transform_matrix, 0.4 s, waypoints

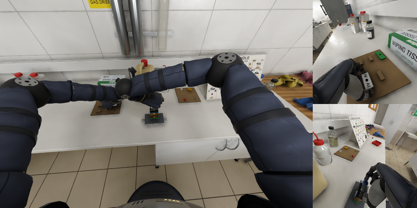R 522 -1 156, 37 1 -93, 4 -100 0, 5, tips 17 32 106, 18 60 108, 6 44 65, -10 42 58, -22 41 53. L 642 293 25, 41 2 -91, 5 -100 -1, 32, tips 15 -14 124, 15 -79 126, 7 -44 74, -10 -40 66, -21 -40 59. Base. Camera 130 -2 567, 68 -2 -73, -3 -100 0
right matrix: 0.928 0.043 0.371 0.522 0.041 -0.999 0.014 -0.001 0.371 0.002 -0.928 0.156; gripper: 0.005; thumb: 0.017 0.032 0.106; index: 0.018 0.060 0.108; middle: 0.006 0.044 0.065; ring: -0.010 0.042 0.058; little: -0.022 0.041 0.053
left matrix: 0.913 0.047 0.405 0.642 0.041 -0.999 0.024 0.293 0.406 -0.005 -0.914 0.025; gripper: 0.032; thumb: 0.015 -0.014 0.124; index: 0.015 -0.079 0.126; middle: 0.007 -0.044 0.074; ring: -0.010 -0.040 0.066; little: -0.021 -0.040 0.059
base: 0.000 0.000 0.000

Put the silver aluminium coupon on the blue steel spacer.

right matrix: 0.926 0.046 0.376 0.522 0.043 -0.999 0.018 -0.001 0.376 0.000 -0.927 0.123; gripper: 0.001; thumb: 0.017 0.034 0.105; index: 0.019 0.055 0.105; middle: 0.006 0.044 0.066; little: -0.021 0.040 0.054
left matrix: 0.913 0.047 0.406 0.642 0.041 -0.999 0.024 0.293 0.406 -0.005 -0.914 0.026; gripper: 0.016; thumb: 0.015 -0.019 0.124; index: 0.016 -0.072 0.125; middle: 0.007 -0.044 0.073
base: -0.001 0.000 0.000
